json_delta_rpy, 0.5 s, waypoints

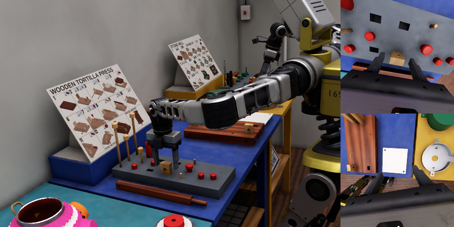R 386 -247 233, 29 17 -94, 50 -87 0, 79. L 356 466 74, 0 0 -100, -97 -25 0, 66. Base. Camera -461 1233 643, 67 -67 -33, -72 -69 -9

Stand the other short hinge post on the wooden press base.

{"right": {"position": {"x": 0.1, "y": 0.0, "z": 0.2}}, "left": {"position": {"x": -0.1, "y": 0.4, "z": -4.5}, "rotation": {"roll": -0.4, "pitch": -0.3, "yaw": 0.0}, "grip": 0.24}}
